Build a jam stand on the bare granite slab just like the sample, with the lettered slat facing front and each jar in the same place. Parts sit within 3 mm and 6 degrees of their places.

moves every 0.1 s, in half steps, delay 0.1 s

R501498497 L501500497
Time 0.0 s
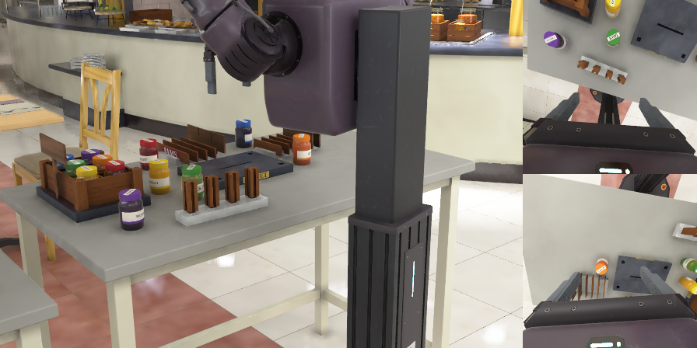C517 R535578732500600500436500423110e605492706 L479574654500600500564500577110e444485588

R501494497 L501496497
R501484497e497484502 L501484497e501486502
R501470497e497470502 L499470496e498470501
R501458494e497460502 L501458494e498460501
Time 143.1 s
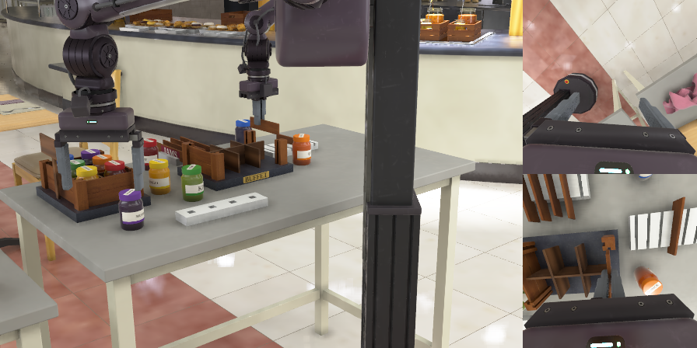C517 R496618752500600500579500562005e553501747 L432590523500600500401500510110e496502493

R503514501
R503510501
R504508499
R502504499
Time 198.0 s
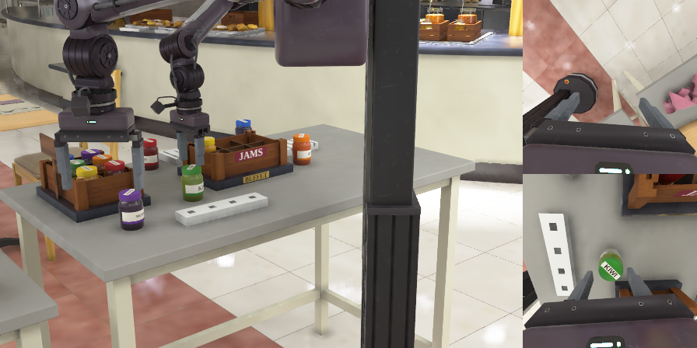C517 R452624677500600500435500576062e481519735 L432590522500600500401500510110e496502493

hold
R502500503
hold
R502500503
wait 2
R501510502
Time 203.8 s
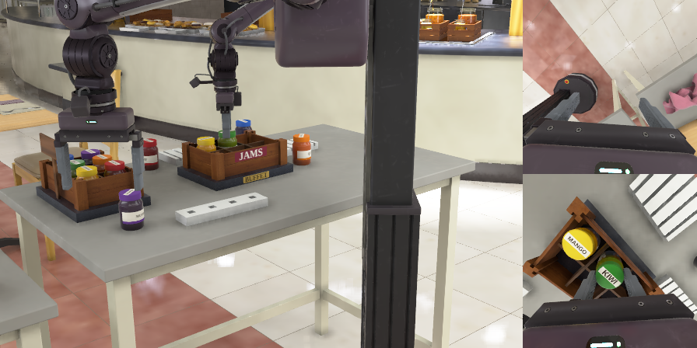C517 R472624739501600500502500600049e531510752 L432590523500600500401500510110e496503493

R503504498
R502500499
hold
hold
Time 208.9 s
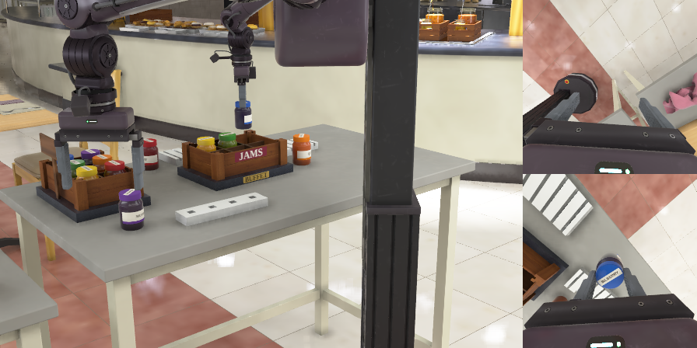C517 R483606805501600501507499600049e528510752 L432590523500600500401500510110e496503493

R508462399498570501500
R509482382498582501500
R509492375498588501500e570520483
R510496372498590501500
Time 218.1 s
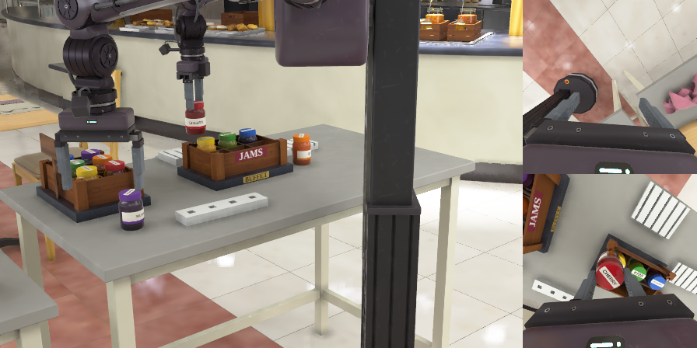C517 R457598720500600501519499598049e520507752 L432590523500600500401500510110e496502493

R580514448499440498500
R554520465499460498500
R525524484499482498500
R507516496
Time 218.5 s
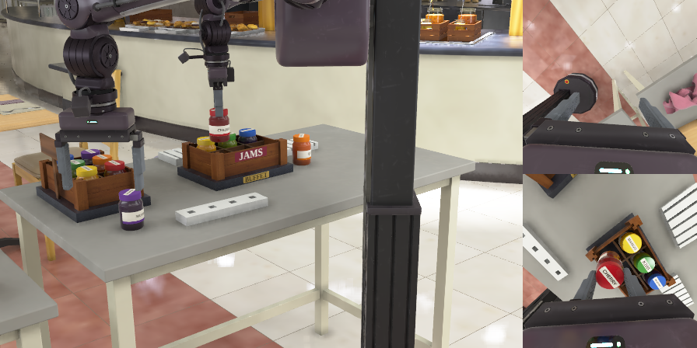C517 R469602712501600501488499599049e525509752 L432590523500600500401500510110e496502493

R503504501
R503498501
hold
R504498499
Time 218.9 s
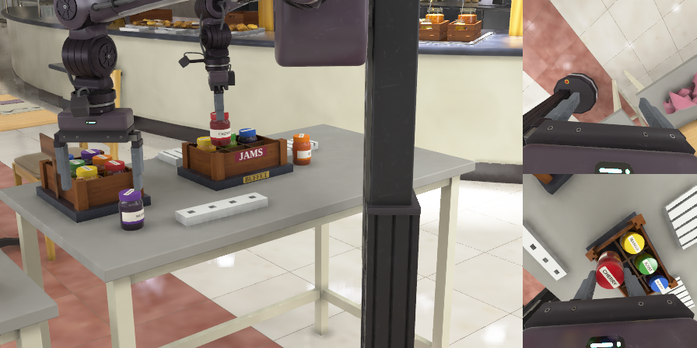C517 R469603713501600500488500599049e525509752 L432590523500600500401500510110e496502493

R503508501
R500524500
R500540500
R501550502
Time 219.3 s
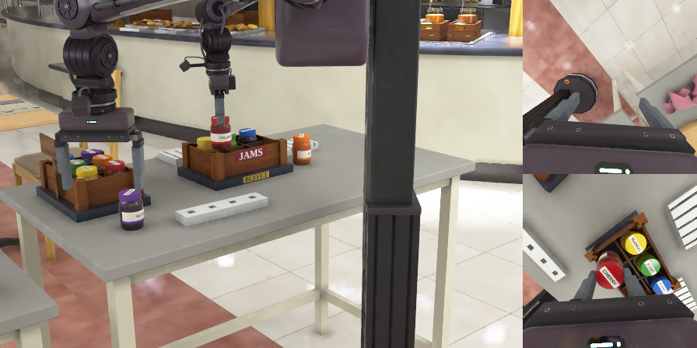C517 R469609713501600501488500599049e523509752 L432590523500600500401500510110e496502493

R504556502
R504554502499500503500
R503544501
R503532501
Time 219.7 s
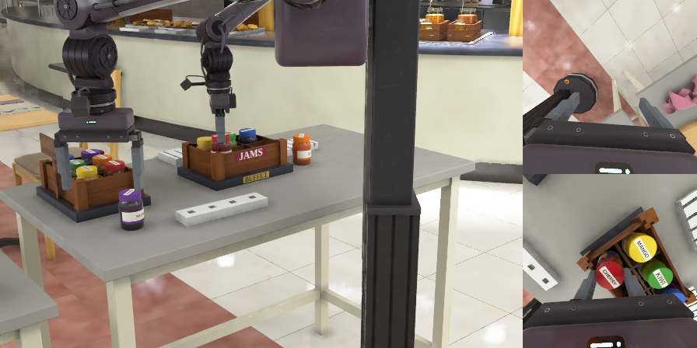C517 R469621713500600500488500599049e519511751 L432590523500600500401500510110e496502493

R502518499
R502510499500500500513
R503504501
R503500501
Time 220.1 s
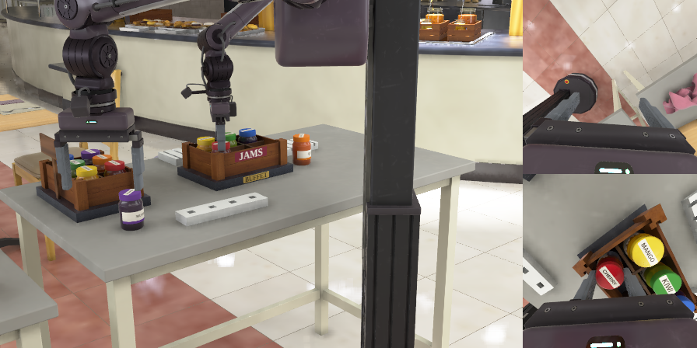C517 R469624713500600500488500599053e517512751 L432590523500600500401500510110e496502493

hold
hold
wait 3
R501500502
hold
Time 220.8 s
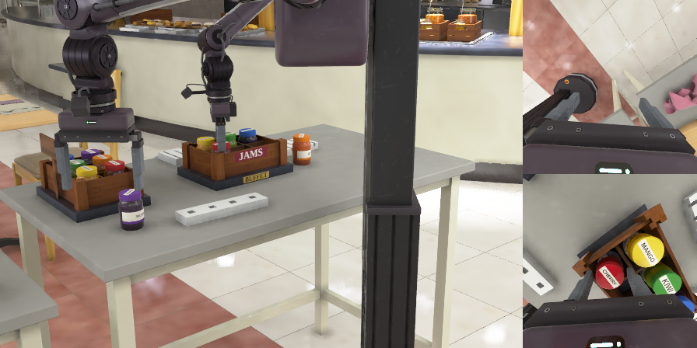C517 R469624713500600500488500599062e517512751 L432590523500600500401500510110e496502493

R502500499
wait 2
R503482501
R504466502
R508462505
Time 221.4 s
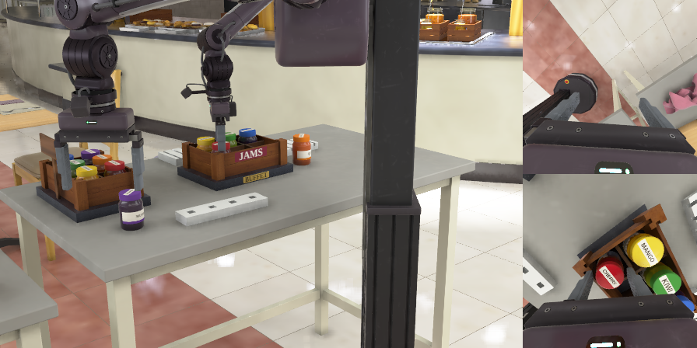C517 R469622713500600500488500599062e519511751 L431590523500600500401500510110e496502493

R516466513500502500500
R541478540500510500500
R567492566500518500500
R588500581500522500500
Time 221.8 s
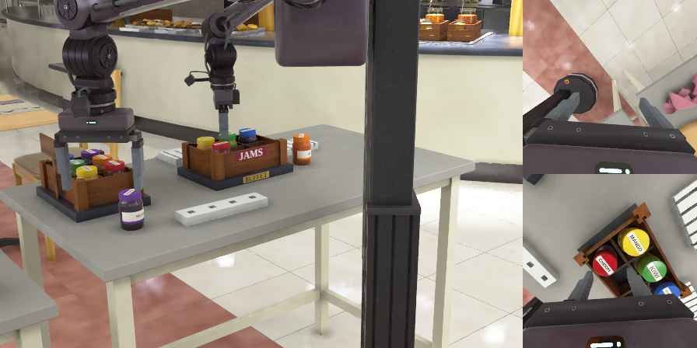C517 R475616719500600500493500600062e535510752 L431591522500600500401500510110e496502493

R602500586500524500500e632494471
R608500582500524500500e630492461
R610500577500524500500e613488450
R614500572502526499500e598480446
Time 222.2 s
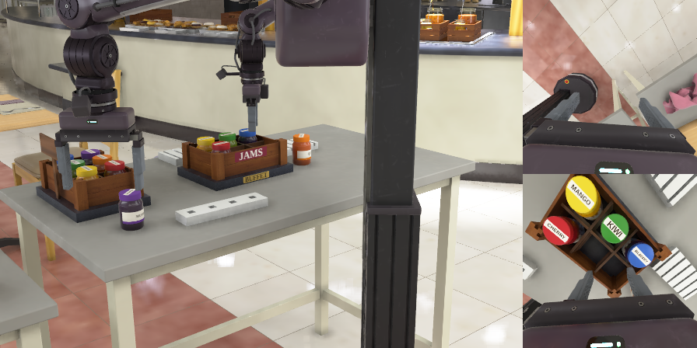C517 R498616738500600500511500599062e564507743 L432590523500600500401500510110e496502493

R612502566502526499500e586480442
R605514555500522500500e564484451 Le497494502
R593528544500518500500e540494467
R561536527500512500500 Le496496501
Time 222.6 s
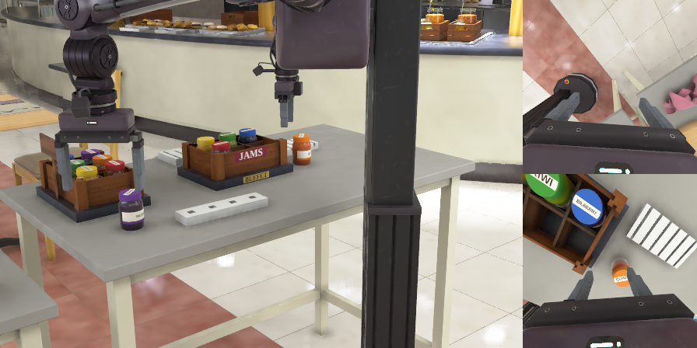C517 R523619752500600500531500595062e578504732 L432590523500600500401500510110e496501493

R529534512500506500500
R509518503
hold
hold
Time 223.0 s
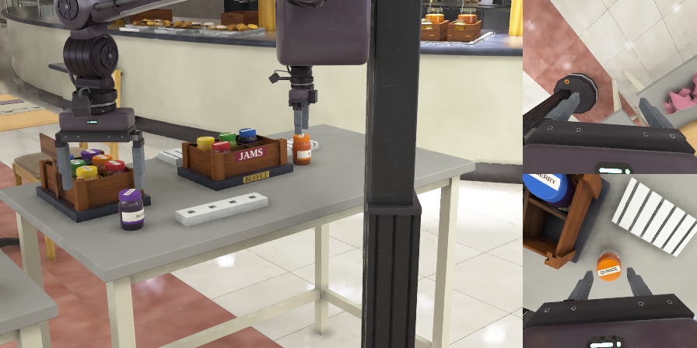C517 R527624754500600499533500594062e578505732 L432590523500600500401500510110e495502493

R502498499
R502500499
R502510499
R502522499
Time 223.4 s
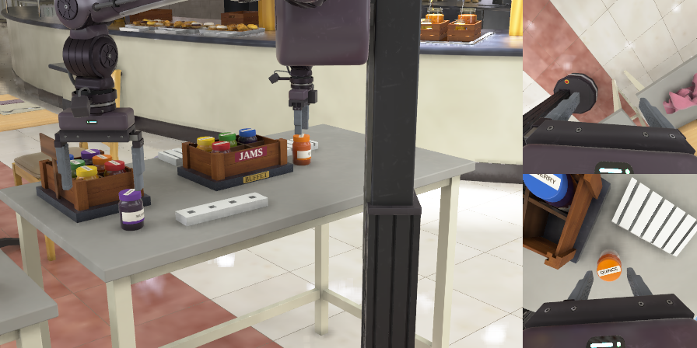C517 R527625754500600500533500594062e578506733 L432590523500600500401500510110e496502493

R502526499
R502522499502500499476
R502514499
hold
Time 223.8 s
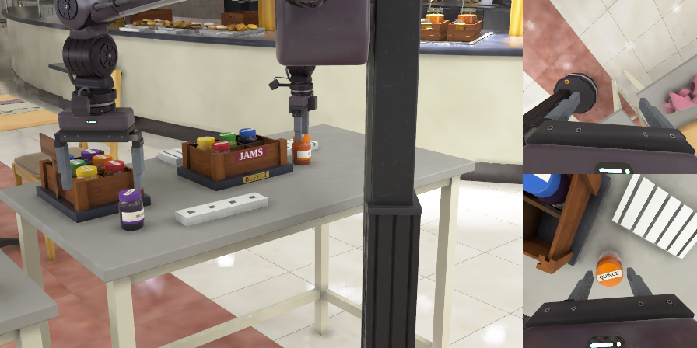C517 R527630754501600500533500594062e576507735 L432590523500600500401500510110e496502493

R502500499
hold
R502500499
hold
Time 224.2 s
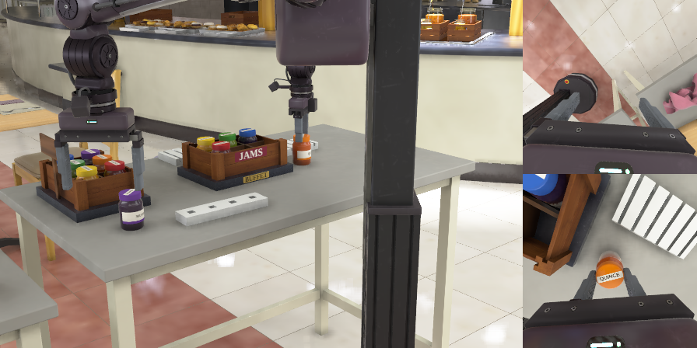C517 R527630754501600500533499594049e576507735 L432590523500600500401500510110e496502493

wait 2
R502492499
R502478499
R502452499e520482480
R503426498e529476471
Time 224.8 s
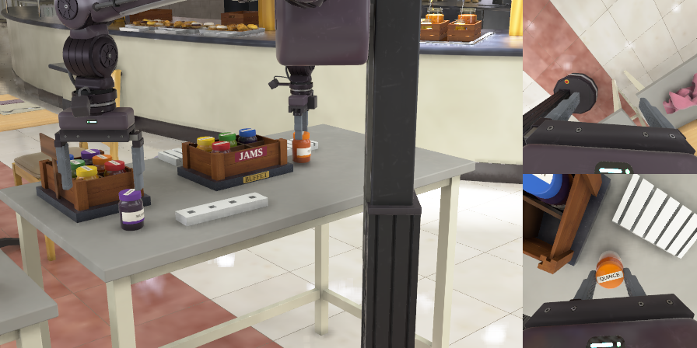C517 R527625754501600500533500594049e578505733 L432590523500600500401500510110e496502493

R495412496500504500500e526472474
R483408489498510501500e519474478
R454416473498522501500e504486495
R426430455500536500500e481500519
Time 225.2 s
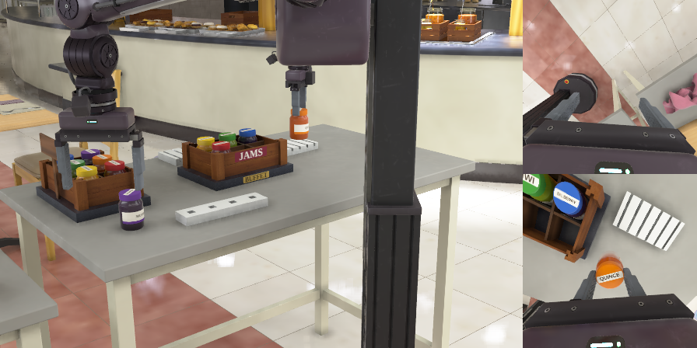C517 R520604749500600500545500589049e582500728 L432590523500600500401500510110e496503493

R405452445502546499500e446498549
R396478436500550500500
R396494429498552501500
R401496426498552501500e396512563
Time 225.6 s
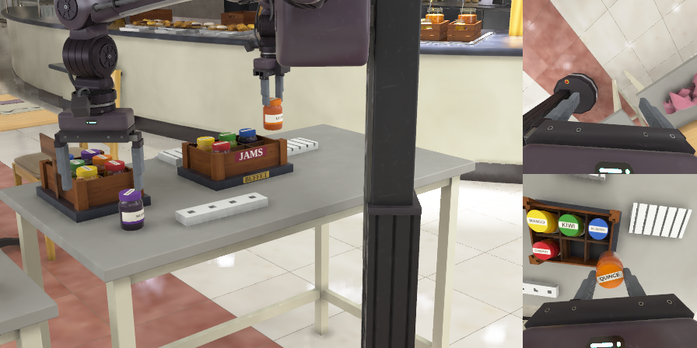C517 R499599737500600500572499570049e567502740 L431590523500600500401500510110e496503493

R415500429500548500500
R431506438500540500500
R458512461498524501500
R485518484498510501500
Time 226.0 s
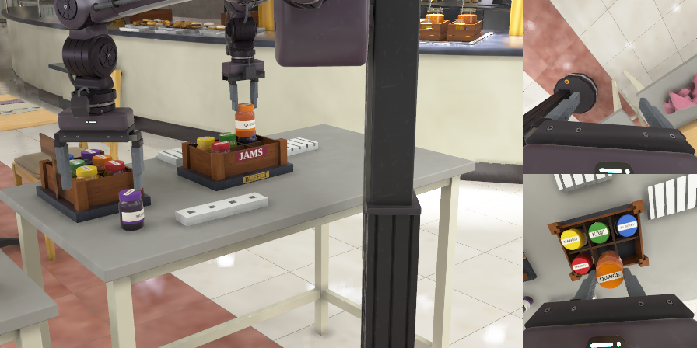C517 R483602724501600500589499546049e547505749 L431590523500600500401500510110e496503493

R499512496
R503502501501502502500
R503498501
hold
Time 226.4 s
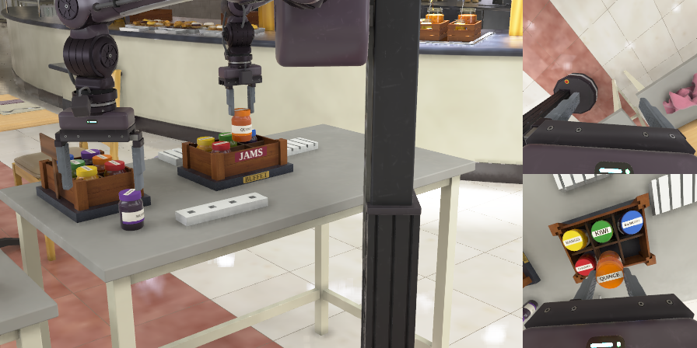C517 R484603724500600500589500545049e546505750 L432590523500600500401500510110e496503493

hold
hold
R503510501
R503524501
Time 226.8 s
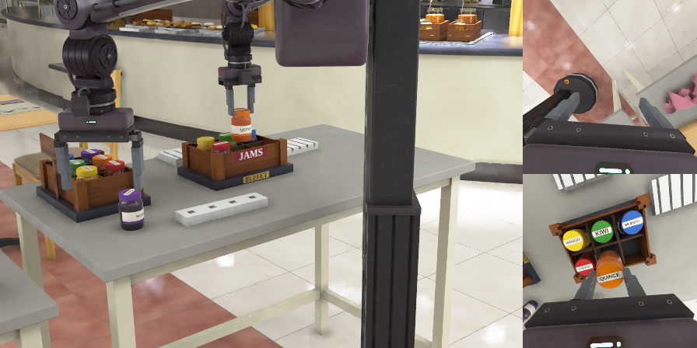C517 R483605724500600500589500545049e546505750 L432590523500600500401500510110e496503493

R503540501
R502552499
R503556501
R503552501500500500500
